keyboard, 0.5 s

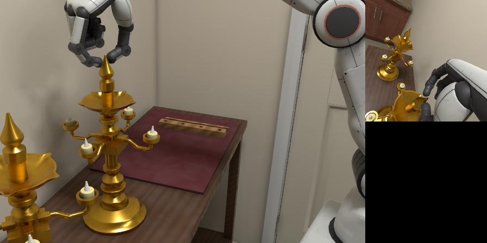R -156 233 778, 0 100 0, -78 0 -62, 5, tips 21 46 155, 30 82 157, 9 63 99, -14 59 88, -31 58 79. Base. Camera 1345, 1 42 91, 100 -2 0

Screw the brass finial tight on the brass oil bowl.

> x5 thumb 3 13 -2 index -2 -13 -3
